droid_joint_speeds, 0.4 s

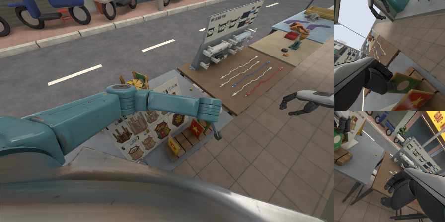R joints 78 72 -82 81 107 -48 -37, 520 -430 238, 3 -1 -100, 81 59 2, 21, tips 15 29 124, 24 65 125, 6 65 125. L joints 64 3 -85 97 24 -82 49, 425 -95 176, 14 18 -97, -78 62 0, 0, tips 15 -39 124, 24 -54 125, 7 -54 126. Torso joints 402. Base. Head 15 56. Camera 108 19 647, 54 15 -83, 26 -97 0

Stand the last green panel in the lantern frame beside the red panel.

[0.00, 0.00, 0.00, 0.00, 0.00, 0.00, 0.00, 0.77, 0.000, 0.000, 0.000, 0.000, 0.000, 0.000, 0.000, 0.000, 0.000, 0.18, -0.01, 0.11, 0.13, 0.19, -0.19, -0.01, 1.00, 0.000, 0.000, 0.000, 0.000, 0.000, 0.000, 0.000, 0.000, 0.000, -0.001, 0.000, 0.000, 0.000, 0.00, 0.00]
